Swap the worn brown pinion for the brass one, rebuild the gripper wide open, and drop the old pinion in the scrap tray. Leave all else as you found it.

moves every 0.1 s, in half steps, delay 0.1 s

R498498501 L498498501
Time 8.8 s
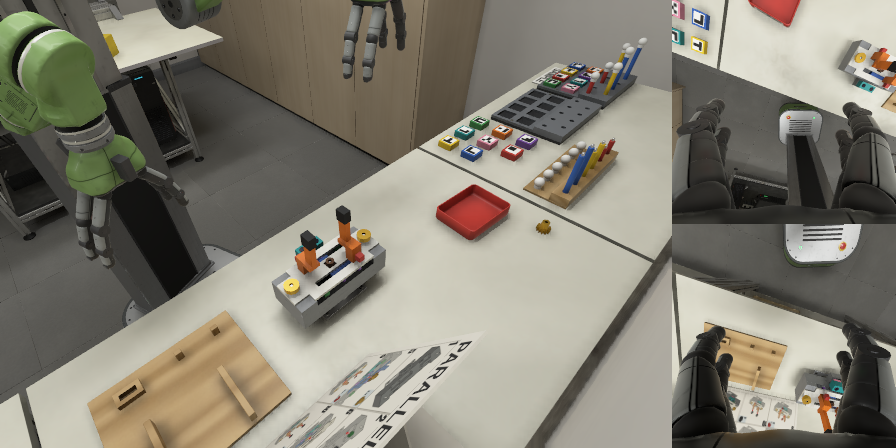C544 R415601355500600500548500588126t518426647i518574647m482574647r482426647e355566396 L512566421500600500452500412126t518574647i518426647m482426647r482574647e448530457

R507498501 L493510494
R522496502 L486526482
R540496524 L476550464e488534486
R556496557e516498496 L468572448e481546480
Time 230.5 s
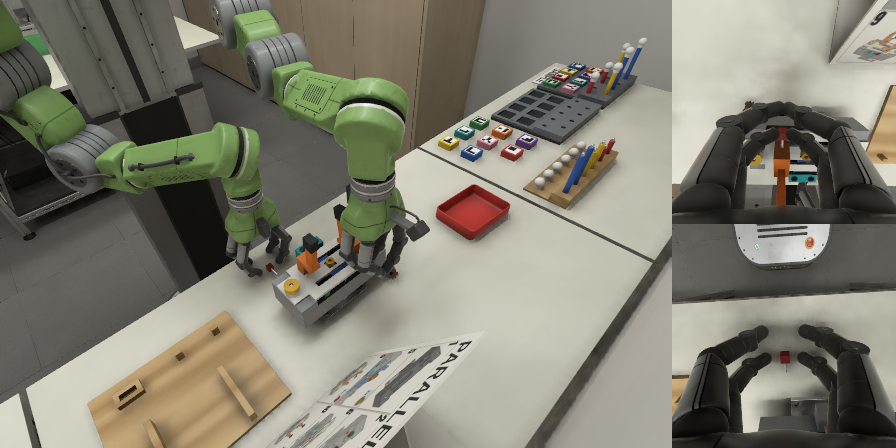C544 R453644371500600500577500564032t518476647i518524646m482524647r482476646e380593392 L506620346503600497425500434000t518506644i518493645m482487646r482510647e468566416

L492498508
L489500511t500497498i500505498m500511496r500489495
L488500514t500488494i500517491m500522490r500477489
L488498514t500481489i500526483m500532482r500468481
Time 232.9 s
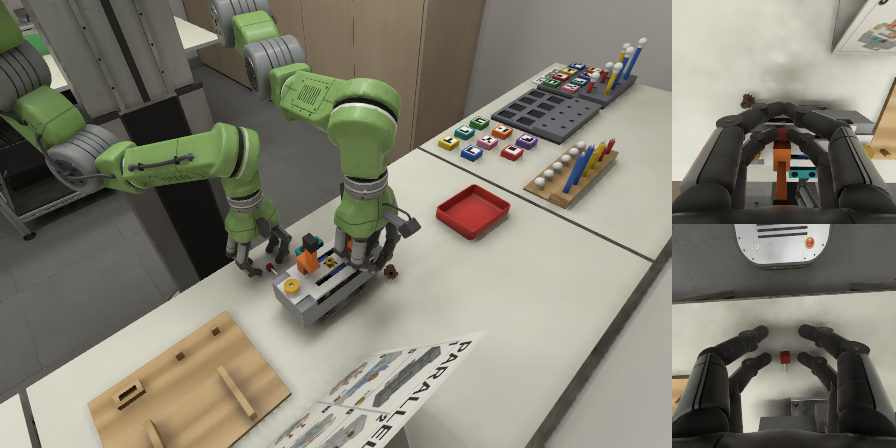C544 R453644371500600500577500564032t518476647i518524646m482524647r482476646e380593392 L504621349502600497425499434000t518505644i518494644m482487646r482510646e466568418

Rt500504500i500497500m500496500r500503500 Lt500504501i500497501r500496498
Rt500505500i500496500m500495500r500505500 Lt500510501i500491502m500499499r500502499
Rt500505500i500496501m500495500 Lt500518502i500483502m500491500r500511500
Rt500505500i500496501m500495500r500505500 Lt500520501i500480501m500487500r500515500
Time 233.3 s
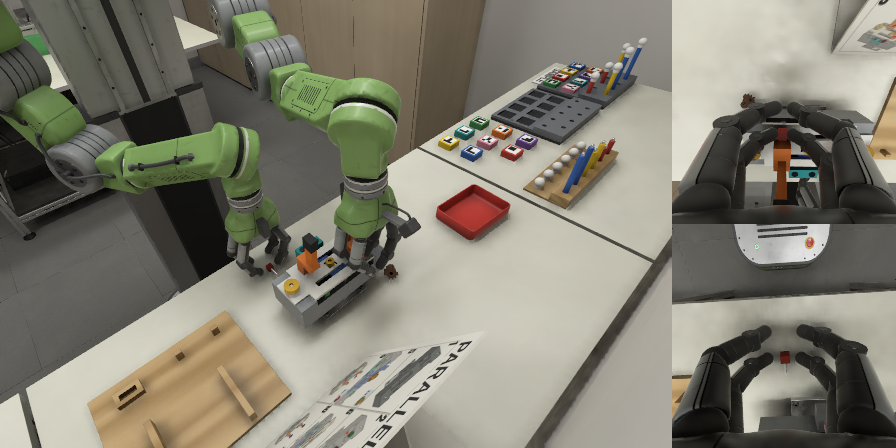C544 R453644371500600500577500564024t518481647i518521646m482520647r482480646e380593392 L504621349502600497425499434016t518517646i518484646m482484646r482514646e466568418

Rt500505500i500496500m500495500r500505500 Lt500513501i500486501r500514501
Rt500505500i500495500m500495500 Lt500505500i500493500r500508500
Rt500505500i500494500m500495500r500505500 Li500498500
Rt500505500i500495500m500495500r500505500 Lt500499500
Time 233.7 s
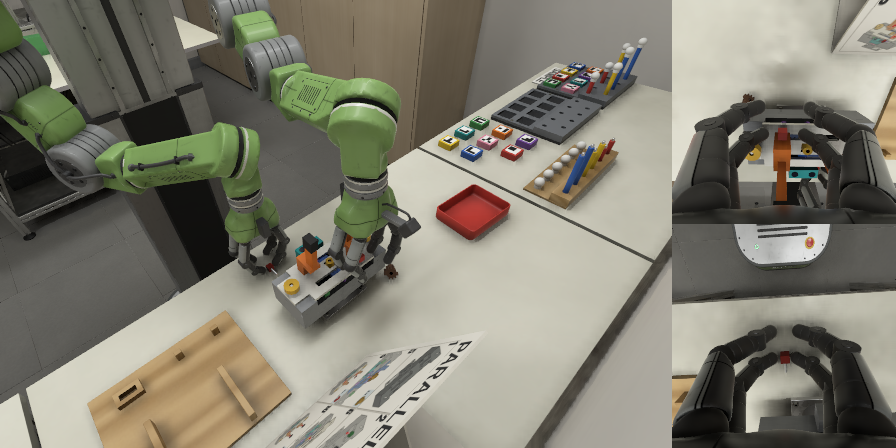C544 R453644371500600500577500564013t518487647i518516647m482514647r482485646e380593392 L504621349502600497425499434042t518529646i518471647m482473646r482527646e466568418

Rt500505500i500495500m500495500r500505500 Li500501500
Rt500505500i500495500m500499500r500500499
Rt500505500i500495500r500499500
Rt500504500i500494500
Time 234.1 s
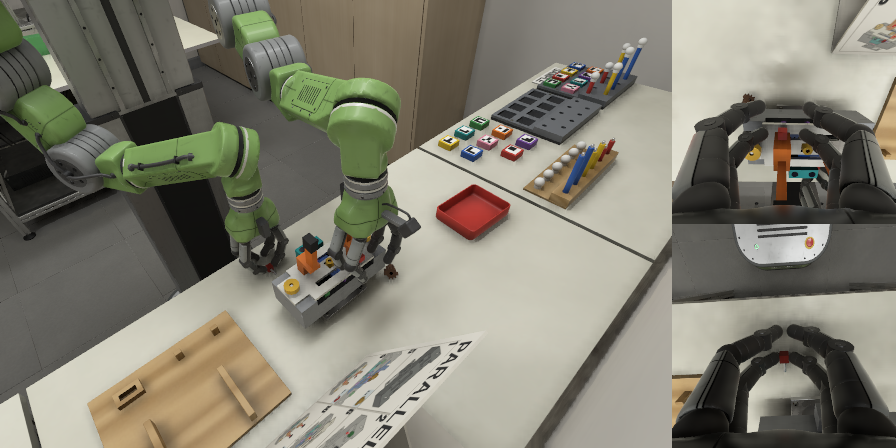C544 R453644371500600500577500564000t518493647i518510647m482513647r482486647e380593392 L504621349502600497425499434040t518528646i518472647m482473646r482527646e466568418

Ri500494500 Lt500499500i500501500
Rt500504498i500494497m500492497r500507497 L498498501
Rt500503498i500496497m500493498r500506498
Rm500494498
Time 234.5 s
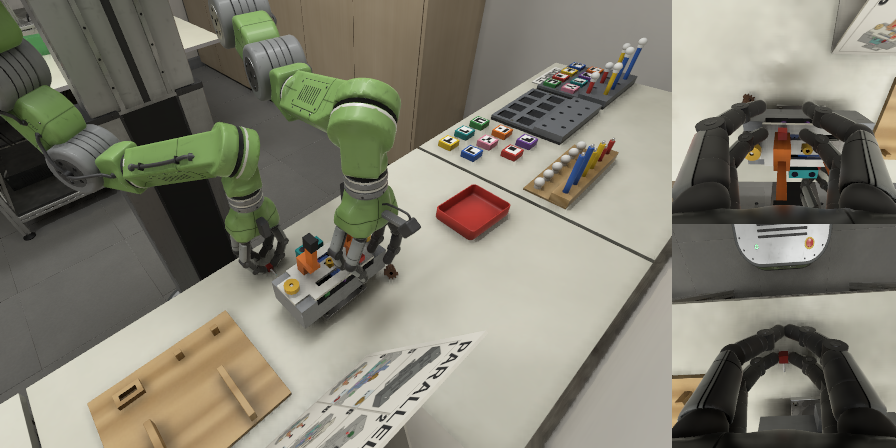C544 R453644371500600500577500564000t518495646i518507647m482511647r482487646e380593392 L504621349502600497425499434038t518527646i518473647m482473646r482527646e466568418

hold
Rt500502499
R499494503
R499478503
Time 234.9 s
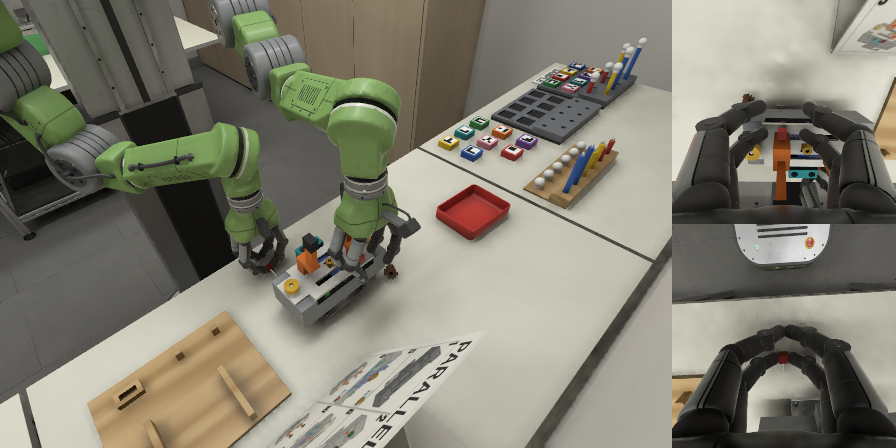C544 R453643371500600500577500564000t518495646i518508646m482511647r482486647e380593392 L504621349502600497425499434038t518527646i518473647m482473646r482527646e466568418

R504456498 L502494499
R513430490500498500500 L509482490
R526414480500496500500 L518474486500496500500
R540412472501496502500 L527474493499484503500
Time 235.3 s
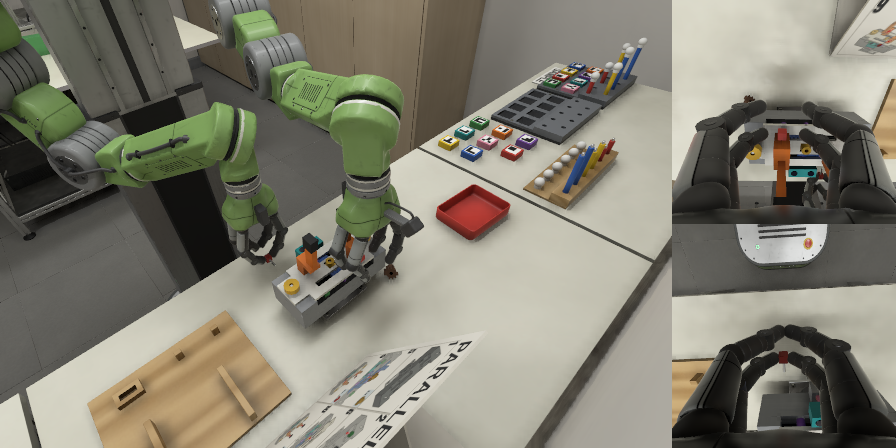C544 R456631369501600500576500565000t518495646i518508646m482511647r482486647e384590390 L505618347502600497426499433038t518527646i518473647m482473646r482527646e468566416

R549424467502496504500 L533480506496474506500
R553452467504498505500 L534488518494466507500
R546480470504498505500 L529496527494462507500
R531494476503500503500 L526500530493462505500
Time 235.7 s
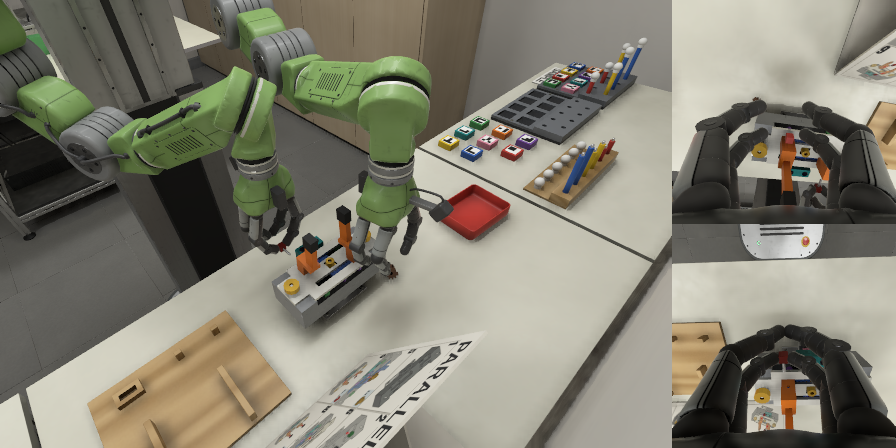C544 R466621362497600503575500566000t518495646i518508646m482511647r482486647e398582385 L512616350498600494443494418038t518527646i518473647m482473646r482527646e471565417

R515498485 L526500530493462505500
R506498493 L526500530493462505500
R499498498 L523502529493462505500
L523508529493462503500
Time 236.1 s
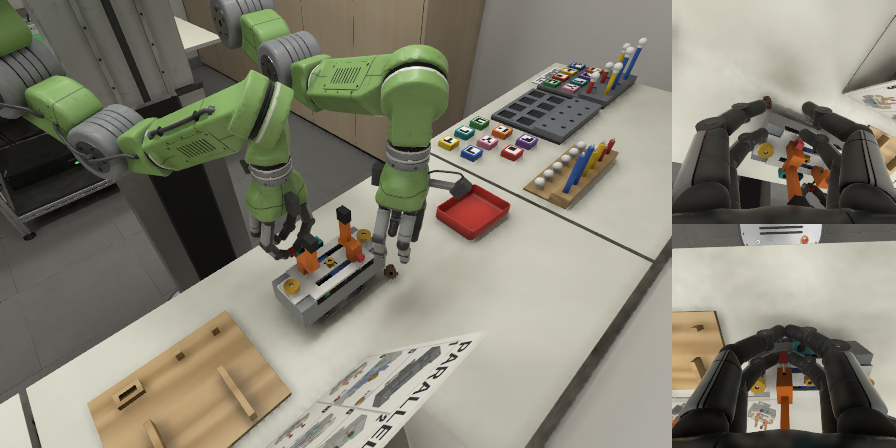C544 R468620360497600503575500566000t518495646i518508646m482511647r482486647e401581383 L518617355497599488467488406038t518527646i518473647m482473646r482527646e473569422

L520518528493464503500
L516534528493468503500
L507550523494474502500
L498558516498484501500
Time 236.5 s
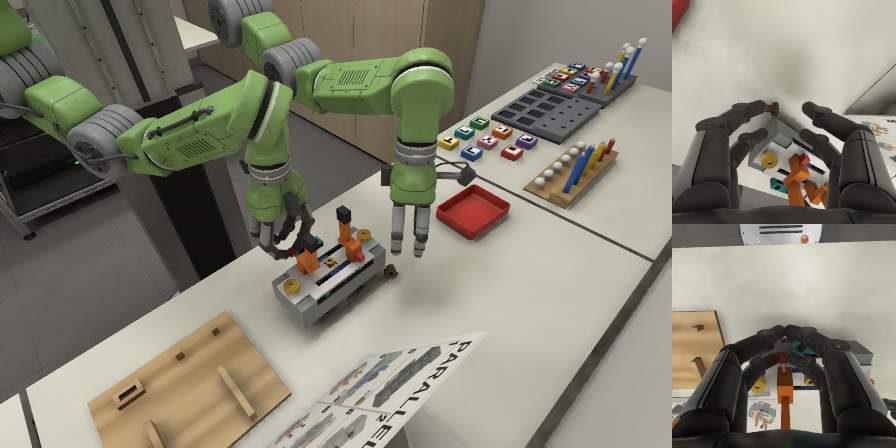C544 R468620360497600503575500566000t518495646i518508646m482511647r482486647e401581383 L521623360498599483489483402038t518527646i518473647m482473646r482527646e472574428

L492554508
L490538502
L492522501
L496508502
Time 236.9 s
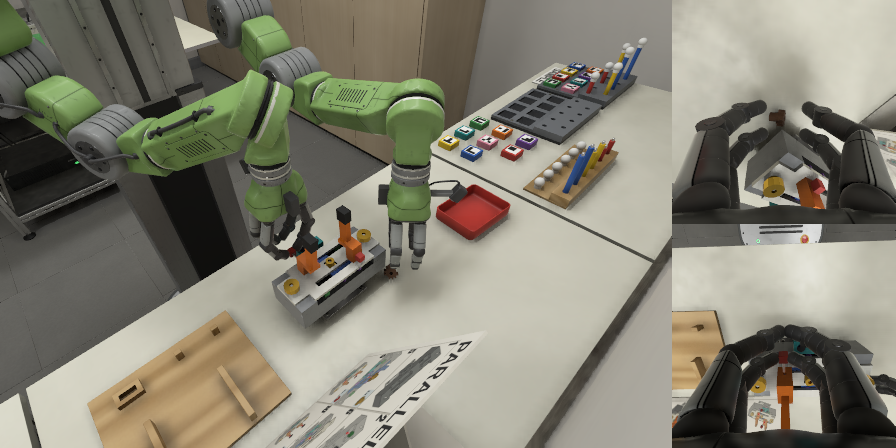C544 R468620360497600503575500566000t518495646i518508646m482511647r482486647e401581383 L520632361498599483492483402038t518527646i518473647m482473646r482527646e470578430

hold
hold
R498498501500498500500
R500498500500496500500
R503498497
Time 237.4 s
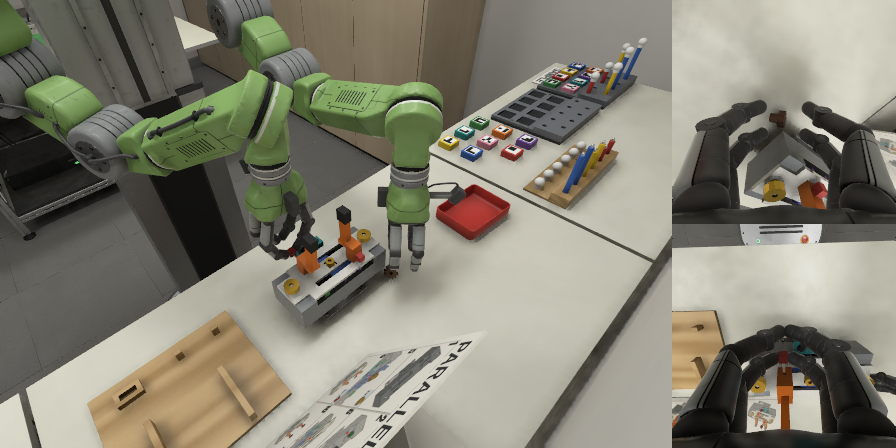C544 R468620360497600503574500567000t518495646i518508646m482511647r482486647e401581383 L520632361499599483492483402038t518527646i518473647m482473646r482527646e470578430

R506498493e508490494
hold
hold
L496500502
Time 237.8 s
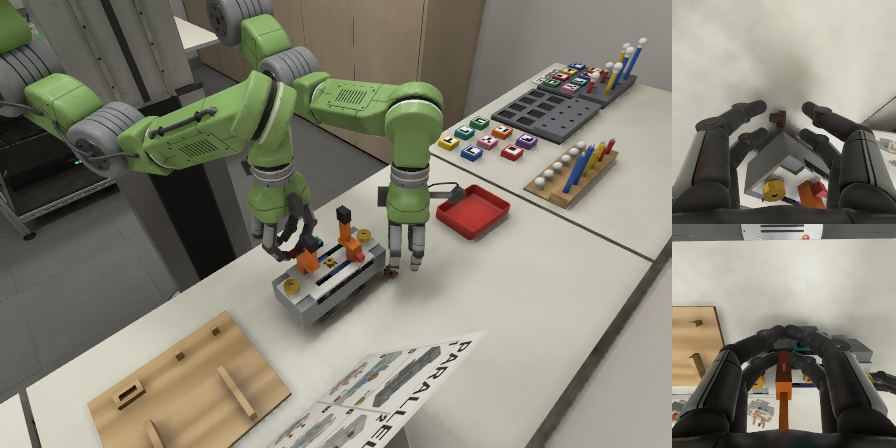C544 R470620359497600503574500567000t518495646i518508646m482511647r482486647e402579383 L520632361499599483492483402038t518527646i518473647m482473646r482527646e470577430

hold
hold
R503500497
R507500491501500502500
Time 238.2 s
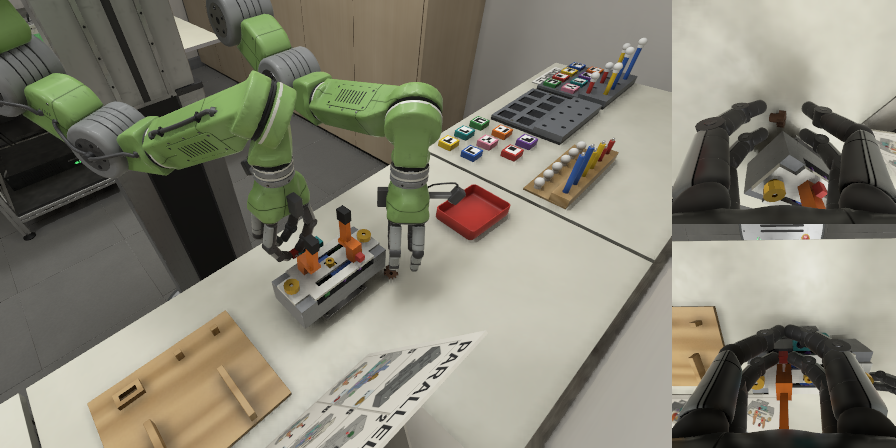C544 R469620359497600503574500567000t518495646i518508646m482511647r482486647e402579383 L520632361499599483492483402038t518527646i518473647m482473646r482527646e470577430

R510498487
R511498489
R509498490502500499500
R507498491
